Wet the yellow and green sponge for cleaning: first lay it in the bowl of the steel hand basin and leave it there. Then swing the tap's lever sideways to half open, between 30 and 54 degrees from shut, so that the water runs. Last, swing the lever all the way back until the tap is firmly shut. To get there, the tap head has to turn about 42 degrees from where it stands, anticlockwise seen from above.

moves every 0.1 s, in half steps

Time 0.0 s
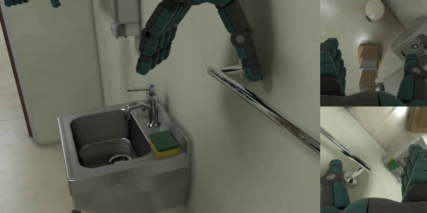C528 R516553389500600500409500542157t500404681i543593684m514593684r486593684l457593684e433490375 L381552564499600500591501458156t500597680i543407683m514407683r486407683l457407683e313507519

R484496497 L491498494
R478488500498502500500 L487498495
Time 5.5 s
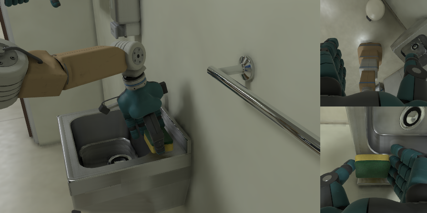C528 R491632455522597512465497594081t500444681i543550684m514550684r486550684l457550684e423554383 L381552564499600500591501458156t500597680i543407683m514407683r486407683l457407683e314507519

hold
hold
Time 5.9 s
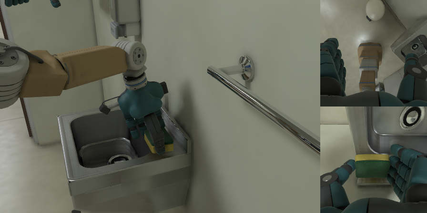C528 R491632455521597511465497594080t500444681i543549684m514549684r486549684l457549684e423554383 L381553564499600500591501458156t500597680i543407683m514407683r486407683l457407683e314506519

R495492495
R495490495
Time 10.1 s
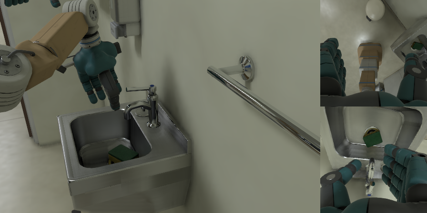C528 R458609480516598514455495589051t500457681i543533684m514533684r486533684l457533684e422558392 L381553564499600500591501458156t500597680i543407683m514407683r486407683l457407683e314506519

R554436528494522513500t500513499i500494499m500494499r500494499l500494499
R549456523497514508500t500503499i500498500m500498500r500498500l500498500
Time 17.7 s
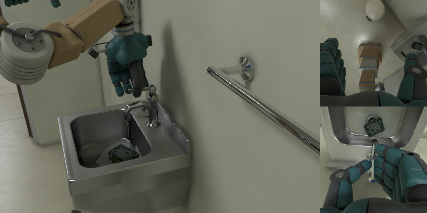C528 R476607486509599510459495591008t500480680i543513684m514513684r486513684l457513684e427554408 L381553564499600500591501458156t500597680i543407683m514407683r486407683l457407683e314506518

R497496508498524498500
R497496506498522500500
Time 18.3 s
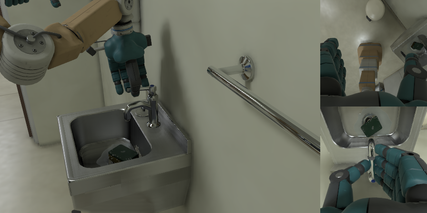C528 R475607488510599508470495595008t500479680i543513684m514513684r486513684l457513684e426555411 L381553564499600500591501458156t500597680i543407683m514407683r486407683l457407683e314506518

hold
hold
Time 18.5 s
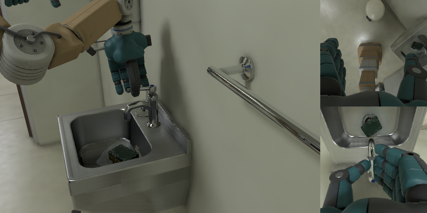C528 R475607488510599508470495595008t500479680i543513684m514513684r486513684l457513684e426555411 L381553564499600500591501458156t500597680i543407683m514407683r486407683l457407683e314506518

hold
hold
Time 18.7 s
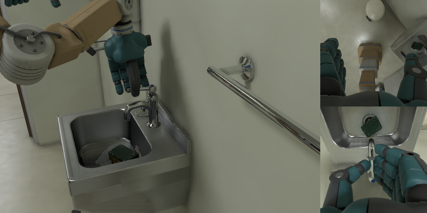C528 R475607488510599508470495595008t500479680i543513684m514513684r486513684l457513684e426555411 L381553564499600500591501458156t500597680i543407683m514407683r486407683l457407683e314506519

Rt500510497i500495498m500495498r500494498l500494498
Rt500504499i500498499m500498499r500498499l500498499
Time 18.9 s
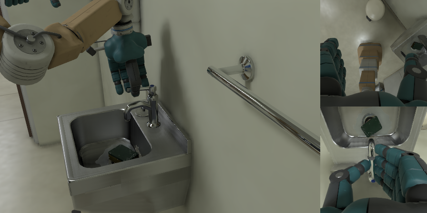C528 R475607488510599508470495595009t500479680i543513684m514513684r486513684l457513684e426555411 L381553564499600500591501458156t500597680i543407683m514407683r486407683l457407683e314506519

Rt500499500i500501500m500501500r500501500l500501500
hold
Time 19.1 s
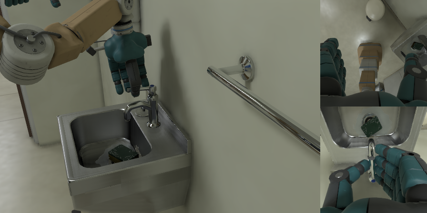C528 R475607488511599508471495596011t500478680i543514684m514514684r486514684l457514684e426555411 L381553564499600500591501458156t500597680i543407683m514407683r486407683l457407683e314506519

Rt500498500i500502500m500502500r500502500l500502500
Rt500498500i500502500m500502500r500502500l500502500
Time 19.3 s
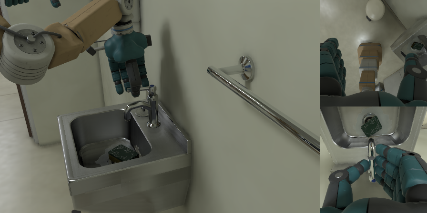C528 R476607488511599508472495596013t500477680i543515684m514515684r486515684l457515684e426555411 L381553564499600500591501458156t500597680i543407683m514407683r486407683l457407683e314506519

Rt500495500i500505500m500505500r500505500l500505500
Rt500494500i500508500m500508500r500508500l500509500
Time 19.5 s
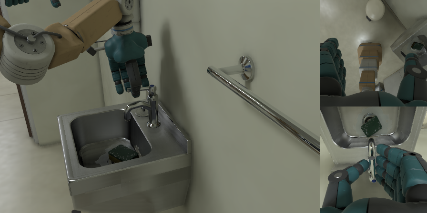C528 R476607488511599508472495596018t500475680i543518684m514518684r486518684l457518684e426555411 L381553564499600500591501458156t500597680i543407683m514407683r486407683l457407683e314507519

R496496499t500496500l500510499
Rt500499500l500505500
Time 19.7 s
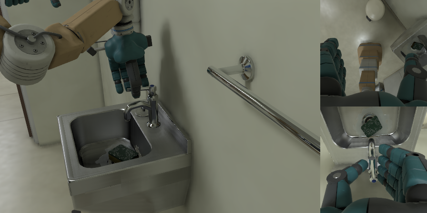C528 R476607488510599508472495596025t500472680i543523684m514523684r486523684l457523684e426555411 L381553564499600500591501458156t500597680i543407683m514407683r486407683l457407683e314507519

R496494499i500502500m500502500r500502500
R492484497t500495500i500506500m500506500r500506500l500506500
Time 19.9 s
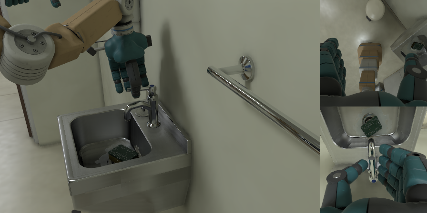C528 R476607488510599508472495596026t500472680i543524684m514524684r486524684l457524684e426555411 L381553564499600500591501458156t500597680i543407683m514407683r486407683l457407683e314507519

R487474494500498500500t500489500i500512500m500512500r500512500l500512500
R477466492500496500500t500484500i500516500m500516500r500516500l500516500
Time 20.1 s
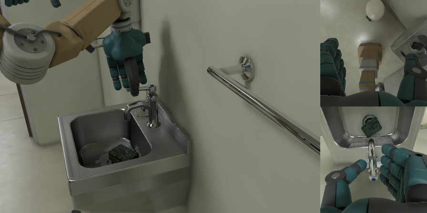C528 R474604488510599508471495596039t500467681i543531684m514531684r486531684l457531684e427554410 L381553564499600500591501458156t500597680i543407683m514407683r486407683l457407683e314507519

R465462489500492500500t500481500i500518500m500518500r500518500l500518500
R445466492502488502500t500481500i500517500m500517500r500517500l500517500
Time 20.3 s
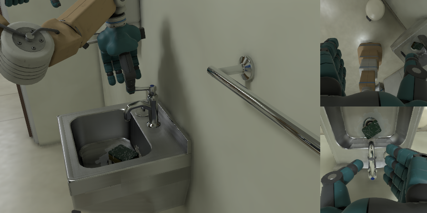C528 R470600487510599509468495594059t500457681i543542684m514542684r486542684l457542684e427553407 L381553564499600500591501458156t500597680i543407683m514407683r486407683l457407683e314507519

R426474494506486503500
R423484496506484503500
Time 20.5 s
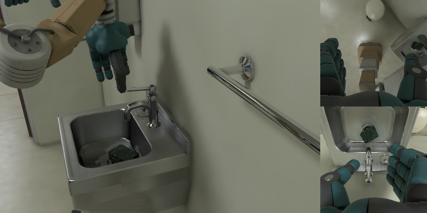C528 R461598486509599512462493592075t500449681i543550684m514550684r486550684l457550684e427553403 L381553564499600500591501458156t500597680i543407683m514407683r486407683l457407683e314507519

R429488497504486503500
R443490498502488502500
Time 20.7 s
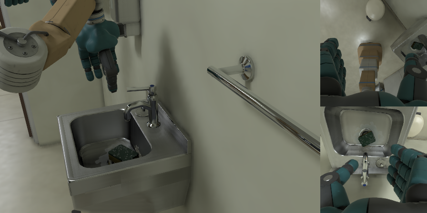C528 R454597486508599513457492590078t500447681i543551684m514551684r486551684l457551684e426554400 L381553564499600500591501458156t500597680i543407683m514407683r486407683l457407683e314506519

R458492498501492504500
R476496500501496504500
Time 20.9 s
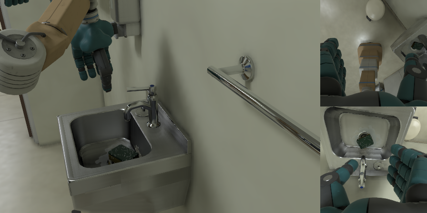C528 R450597486507599514455491589079t500446681i543551684m514551684r486551684l457551684e426555399 L381553564499600500591501458156t500597680i543407683m514407683r486407683l457407683e314506519

R490496498
hold
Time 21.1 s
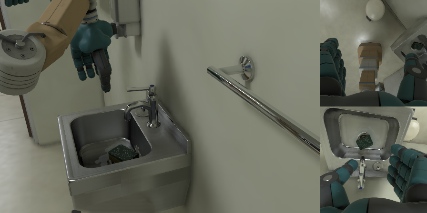C528 R450597486506599514455490589079t500446681i543551684m514551684r486551684l457551684e426555399 L381553564499600500591501458156t500597680i543407683m514407683r486407683l457407683e314506519

R496496497
hold
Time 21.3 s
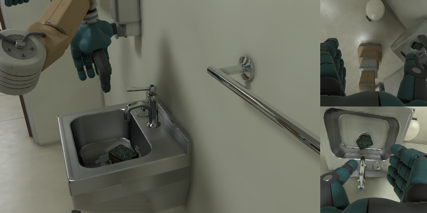C528 R450597486506599514455490589079t500446681i543551684m514551684r486551684l457551684e426555399 L381553564499600500591501458156t500597680i543407683m514407683r486407683l457407683e314506519

hold
R496496499
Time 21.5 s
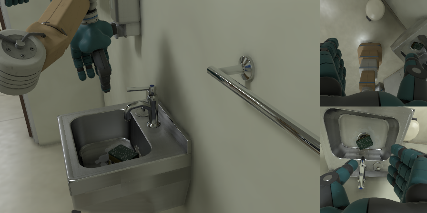C528 R450597486506599514455490589079t500446681i543551684m514551684r486551684l457551684e426555399 L381553564499600500591501458156t500597680i543407683m514407683r486407683l457407683e314506519

hold
R496496499
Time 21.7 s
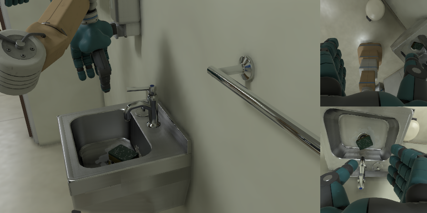C528 R450597486506599514455490589079t500446681i543551684m514551684r486551684l457551684e426555399 L381553564499600500591501458156t500597680i543407683m514407683r486407683l457407683e314506519

hold
hold
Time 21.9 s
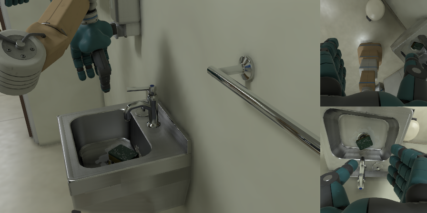C528 R450597486506599514455490589079t500446681i543551684m514551684r486551684l457551684e426555399 L381553564499600500591501458156t500597680i543407683m514407683r486407683l457407683e314506519

hold
hold
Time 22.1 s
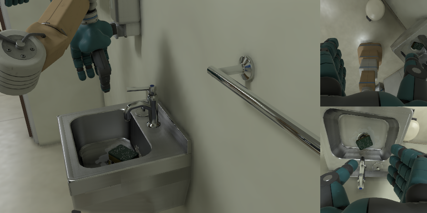C528 R450597486506599514455490589079t500446681i543551684m514551684r486551684l457551684e426555399 L381553564499600500591501458156t500597680i543407683m514407683r486407683l457407683e314506519

hold
hold
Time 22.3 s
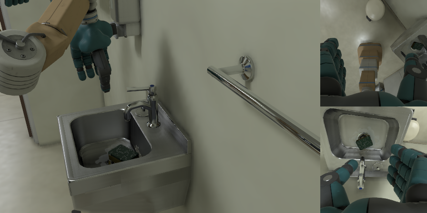C528 R450597486506599514455490589079t500446681i543551684m514551684r486551684l457551684e426555399 L381553564499600500591501458156t500597680i543407683m514407683r486407683l457407683e314506519

hold
hold
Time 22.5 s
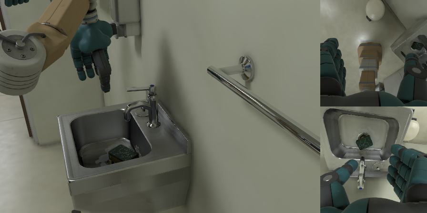C528 R450597486506599514455490589079t500446681i543551684m514551684r486551684l457551684e426555399 L381553564499600500591501458156t500597680i543407683m514407683r486407683l457407683e314506519

hold
hold
